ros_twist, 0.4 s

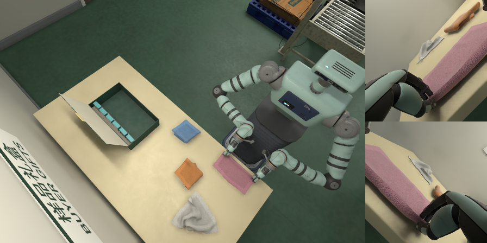R 465 -112 25, 26 0 -97, 97 -1 26, 8, tips 13 30 103, 16 50 105, 3 51 105. L 467 97 24, 25 -1 -97, -97 1 -25, 7, tips 13 -31 104, 18 -50 105, 4 -50 104. Base. Camera 964 -148 1257, -35 -23 -91, -68 73 7

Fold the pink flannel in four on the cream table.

right_twist: {linear: {x: -0.014, y: 0.000, z: 0.029}, angular: {x: -0.02, y: 0.04, z: 0.13}}
right_gripper: {position: 0.025}
right_thumb: {thumb_x: 0.001, thumb_y: -0.012, thumb_z: 0.001}
right_index: {index_x: 0.002, index_y: 0.013, index_z: 0.000}
right_middle: {middle_x: 0.002, middle_y: 0.007, middle_z: 0.002}
left_twist: {linear: {x: -0.012, y: 0.002, z: 0.029}, angular: {x: 0.01, y: 0.05, z: -0.13}}
left_gripper: {position: 0.024}
left_thumb: {thumb_x: 0.000, thumb_y: 0.015, thumb_z: 0.000}
left_index: {index_x: -0.001, index_y: -0.013, index_z: 0.000}
left_middle: {middle_x: 0.000, middle_y: -0.016, middle_z: 0.000}
cmd_vel: {linear: {x: 0.000, y: 0.000}, angular: {z: 0.000}}
